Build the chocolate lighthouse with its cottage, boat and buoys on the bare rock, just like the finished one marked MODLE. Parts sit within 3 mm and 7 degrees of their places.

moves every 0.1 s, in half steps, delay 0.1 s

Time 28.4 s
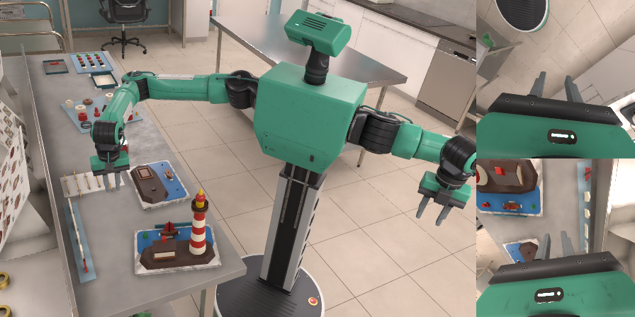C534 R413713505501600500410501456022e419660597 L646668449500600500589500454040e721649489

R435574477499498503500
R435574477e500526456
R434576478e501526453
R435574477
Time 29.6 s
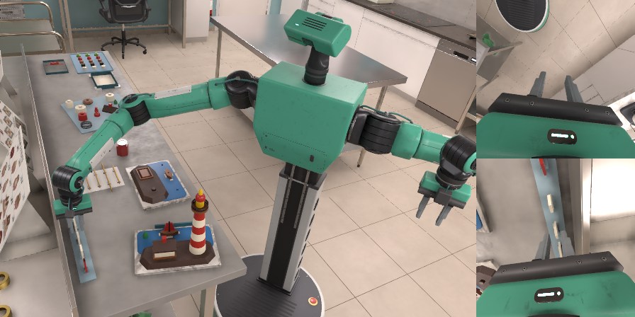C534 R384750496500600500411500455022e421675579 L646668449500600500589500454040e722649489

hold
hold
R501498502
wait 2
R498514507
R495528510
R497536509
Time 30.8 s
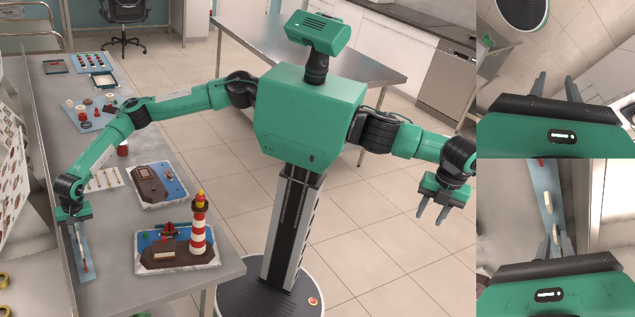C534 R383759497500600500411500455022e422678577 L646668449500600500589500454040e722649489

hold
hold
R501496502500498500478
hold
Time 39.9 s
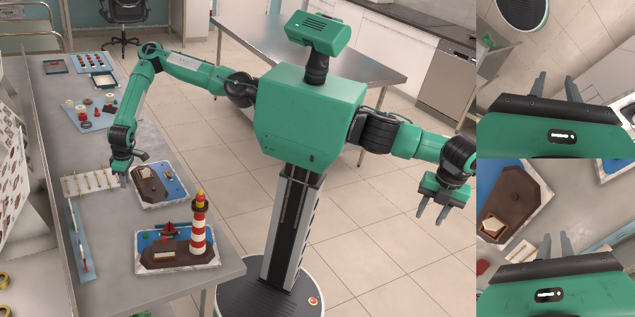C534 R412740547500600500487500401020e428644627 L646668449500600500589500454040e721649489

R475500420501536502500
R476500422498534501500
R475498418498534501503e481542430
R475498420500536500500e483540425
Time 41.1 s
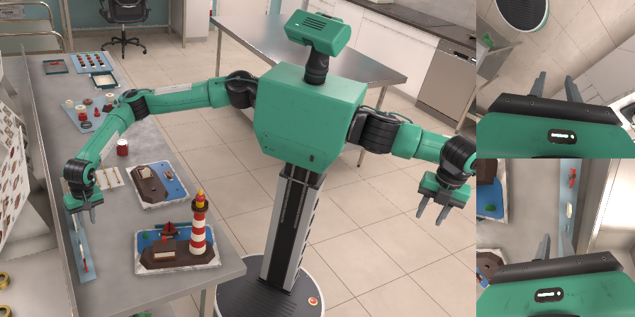C534 R394741493501600501418501442023e420672580 L646668449500600500589500454040e722649489

R489532466499516503500
R496536487
R499532498
R499518503500500500500
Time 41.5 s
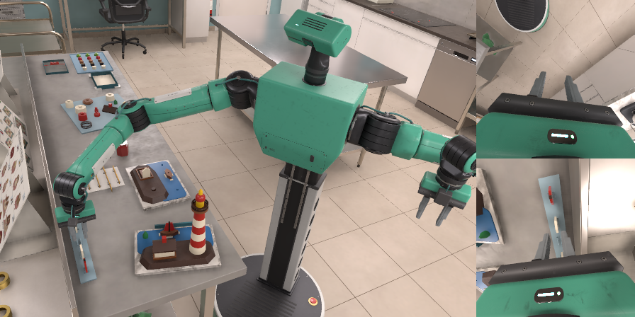C534 R391747483500600501411500454023e422676569 L646669449500600500589500454040e722649489

hold
hold
hold
hold
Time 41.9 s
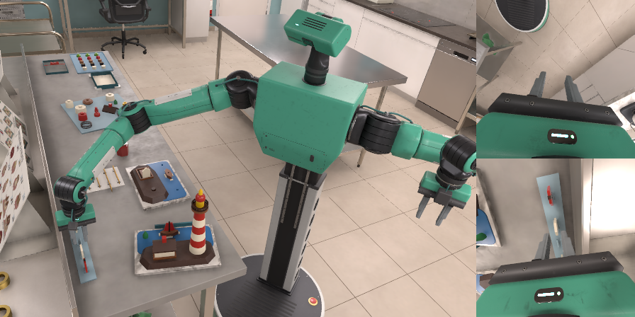C534 R391749483500600501411501454023e422677568 L646668449500600500589500454040e722649489

hold
hold
R501498504
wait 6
R499514498498500501500
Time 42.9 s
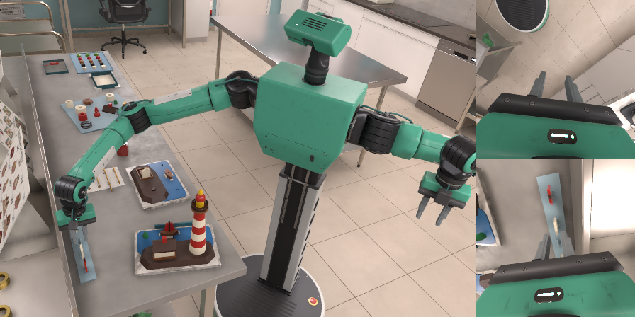C534 R391749484500600501411501454023e422677569 L646668449500600500589500454040e722649489

R501532496
R501540497
R500538500
R501530502
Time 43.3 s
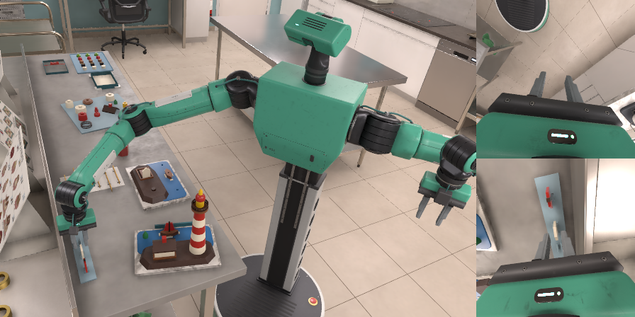C534 R391755483500600500411500454023e423680567 L646668449500600500589500454040e722649489

R503520501
R501510502
hold
hold
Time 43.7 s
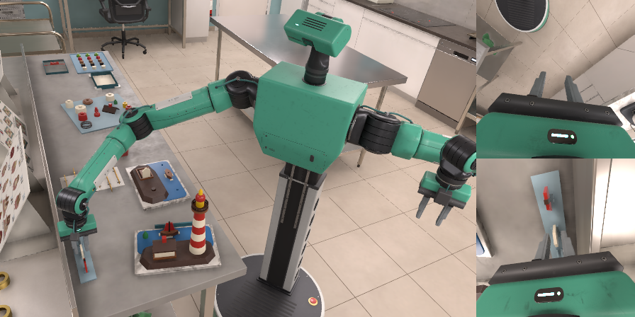C534 R391760483500600500411500454023e424682566 L646668449500600500589500454040e722649489

R501498502500500500477
hold
hold
hold
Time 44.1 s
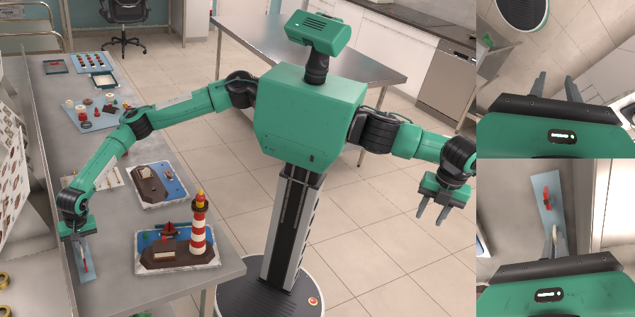C534 R391760483500600500411500454005e424682566 L646668449500600500589500454040e722649489

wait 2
R501474502
R501446502
R501420502
R501408504
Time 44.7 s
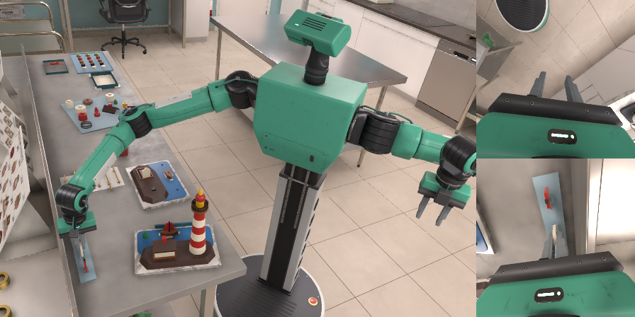C534 R391755483500600500411500454005e423679567 L646668449500600500589500454040e722649489

R502410512
R506426523500494500500
R510452547500482500500
R516476573500472500500
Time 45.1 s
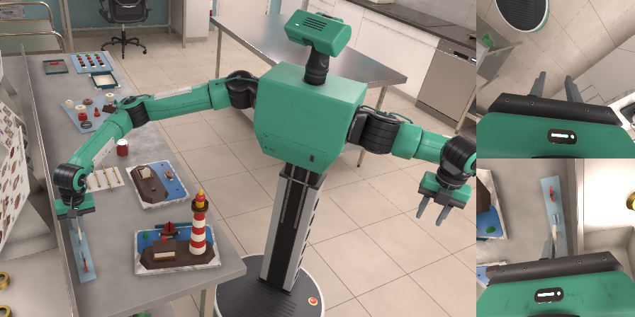C534 R391737485500600500412499452005e420672573 L646669449500600500589500454040e722649489

R519492588500466500500
R522498596500464500500
R524500597500464500500
R524500595501464497500
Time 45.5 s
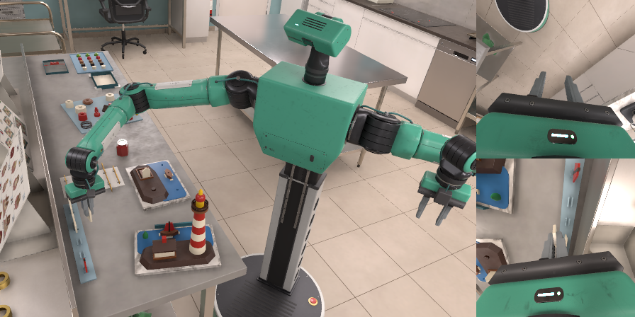C534 R396734503499600499426499433005e419667591 L646668449500600500589500454040e722649489

R522500598501462497500
R522500598500462500500
R522498598500462500500
R523498600500464500500
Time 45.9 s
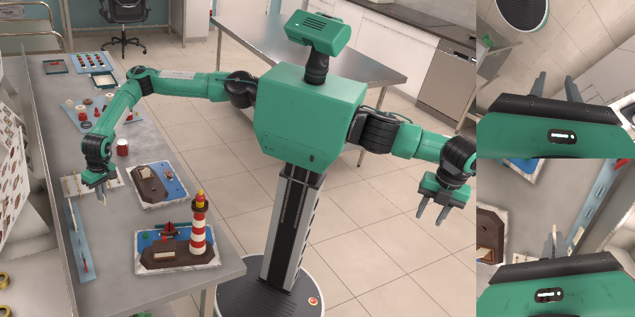C534 R401734523499600499448499415005e422657611 L646668449500600500589500454040e721648489

R524498597500464500500
R524498597501462497500
R522498596501464497500
R522498596500464500500e539442561
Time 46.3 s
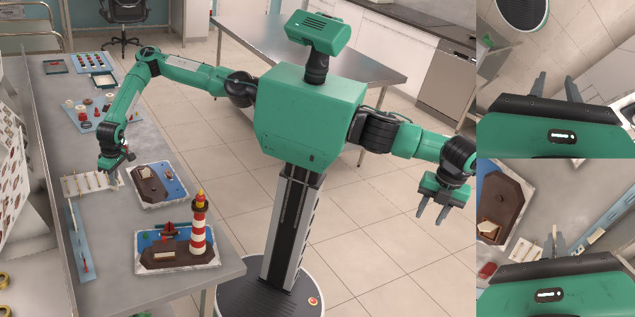C534 R406734545500600500474499403005e428644627 L646668449500600500589500454040e721648489

R524500595500464500500
R524498597500464500500
R524498597500464500500
R524498597500462500500
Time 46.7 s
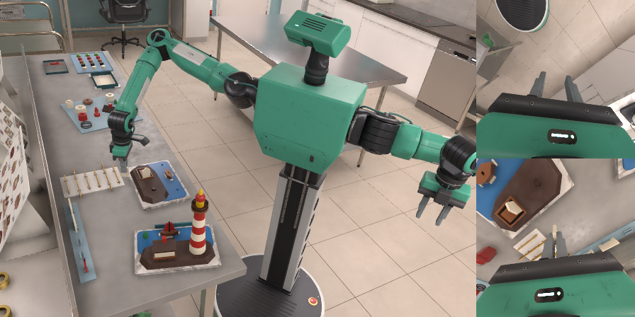C534 R410734566500600499501499400005e437630640 L646668449500600500589500455040e721649489

R522498598502462499500e547450539
R522500596502464499500
R521510588500466500500
R520524578500470500500
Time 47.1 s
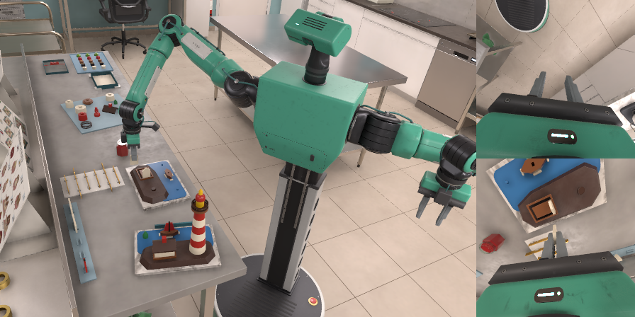C534 R415733586500600500529500404005e447618648 L646668449500600500589500454040e721648489

R513544557500478500500
R507558534500488500500e485520492
R504554518
R500536506500498500500
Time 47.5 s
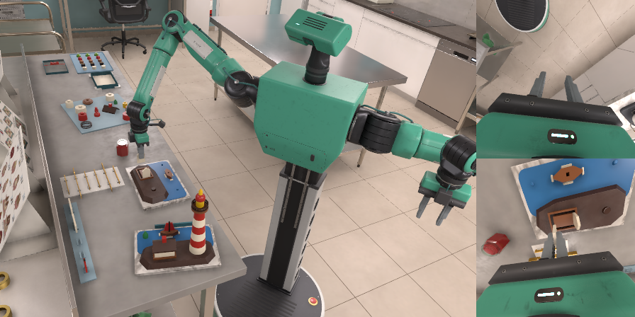C534 R419743599500600499545499411005e449616649 L646668449500600500589500454040e721648489

R503516501
R503504501
R503498501
hold
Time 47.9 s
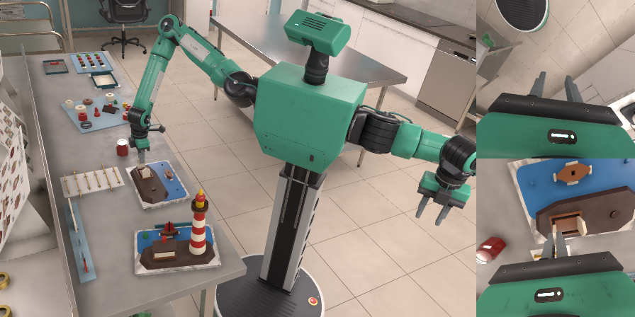C534 R418748600500600499546499411005e446619647 L646668449500600500589500454040e721648489

hold
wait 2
R502500499
hold
hold
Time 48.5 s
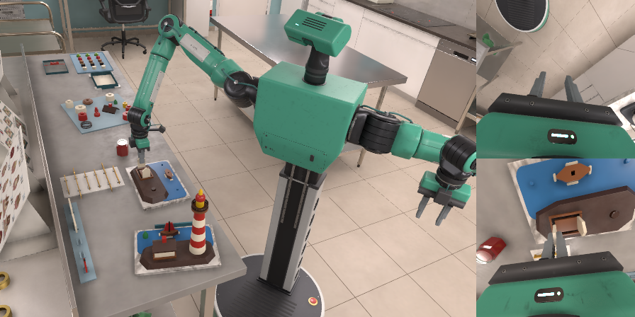C534 R419748600500600499546499411005e446619647 L646668449500600500589500454040e721648489

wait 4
R504506505
R506512511503500501500
R505516509
R501518504
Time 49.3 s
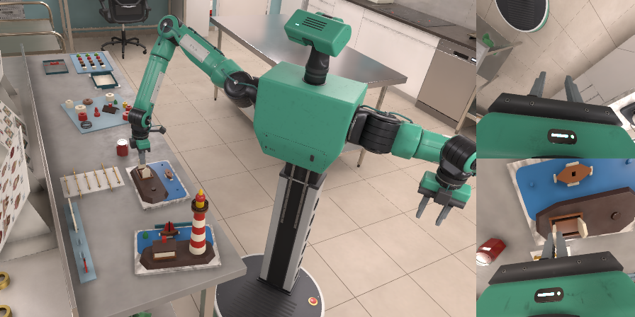C534 R419749600500600500546500411005e446619647 L646668449500600500589500454040e721648489

R501510502
hold
hold
hold
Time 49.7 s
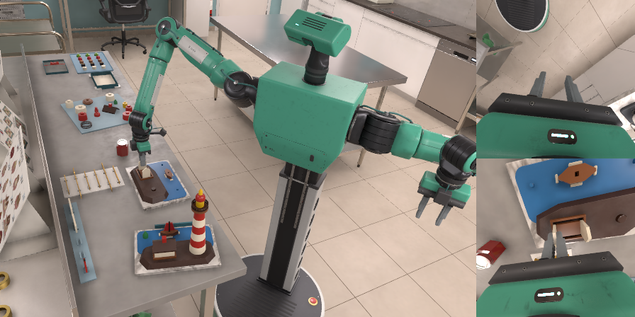C534 R419752601500600501546501411005e444621646 L646668449500600500589500454040e721648489

hold
hold
R500506500
R500510500
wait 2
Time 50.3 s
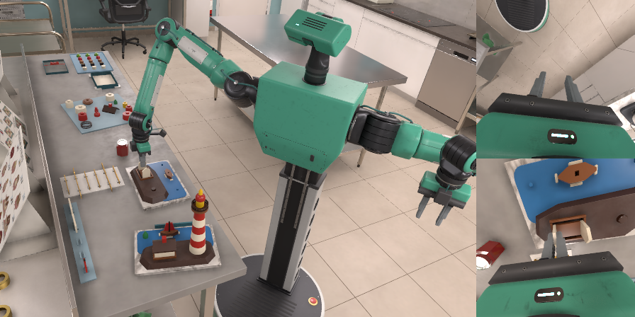C534 R419753601500600501546501411005e444622645 L646668449500600500589500454040e721648489

R501502502498502501512
hold
R501500502500500500500
hold
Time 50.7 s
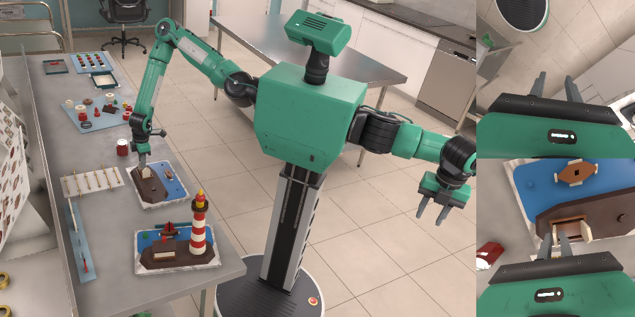C534 R419753601500600500545500411017e444622645 L646668449500600500589500454040e721648489

hold
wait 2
R503500503
hold
hold
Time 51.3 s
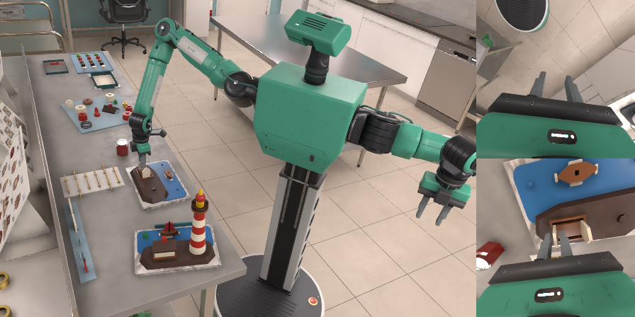C534 R419753601500600500545500411017e443622645 L646668449500600500589500454040e721648489

hold
R501474502
R501452502
R494442496500504500500e531474523
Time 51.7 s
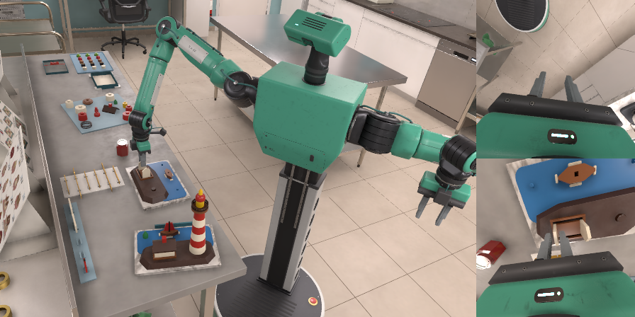C534 R419750601500600500545501411017e445620646 L645668449500600500589500454040e721648489

R487444485500510500500
R473460471500520500500
R463484460500530500500
R456496451500536500500
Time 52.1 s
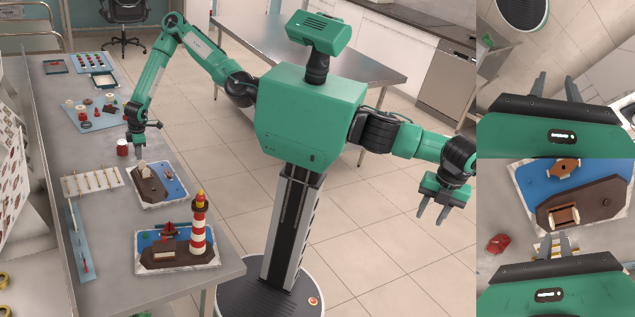C534 R415740596500600500535501406017e449617649 L646668449500600500589500454040e721649489

R456500450500538500503
R455502448500538500500
R456502450500536500500
R456500450500536500500
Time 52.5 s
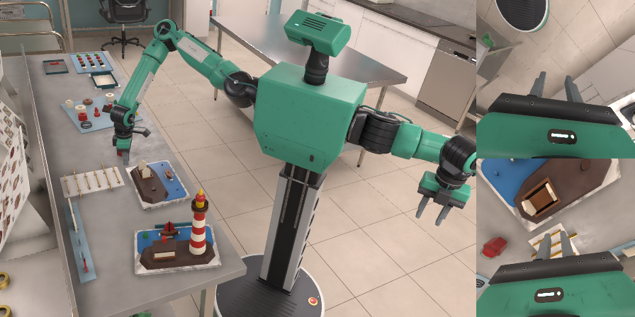C534 R405740585500600501507501400020e442624644 L646668449500600500589500454040e721649489

R458500451498536501500
R458502449499536503500
R456502450501536502503
R456502450500536500500
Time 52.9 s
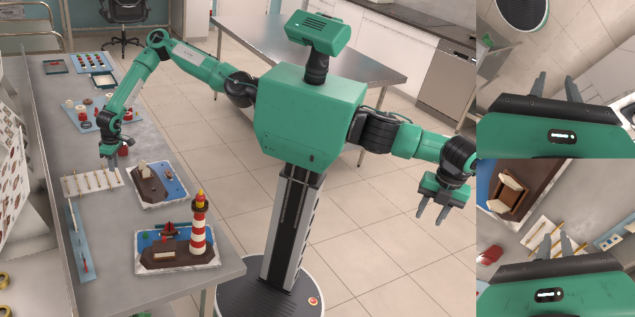C534 R395741574500600500479500402020e435632638 L646668449500600500589500454040e721649489

R456502450500536500500
R456502451500536500500
R456502450500538500500
R458502449501538502500
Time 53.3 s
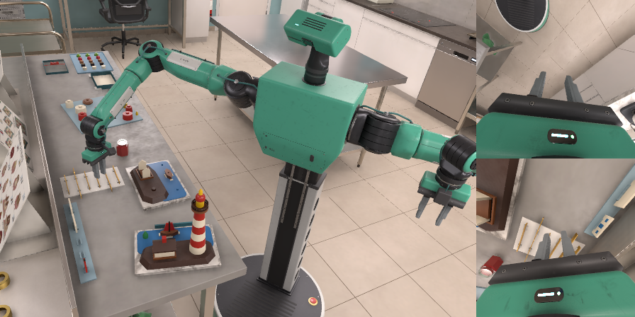C534 R384742562501600501453501412023e429641630 L646668449500600500589500454040e721649489

R458504449501536502500
R456508450499536503500
R456512451498536501500
R458514451500536500500
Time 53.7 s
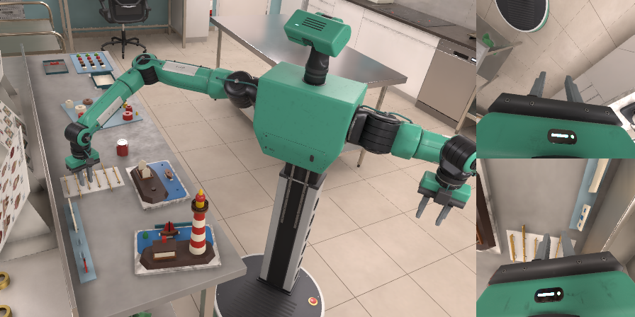C534 R374744551500600500430500429023e425651620 L646668449500600500589500454040e721649489

R458516449501536502500e483540438
R459518453501534502500e485536436
R466520461501530502500
R482524477501518502500
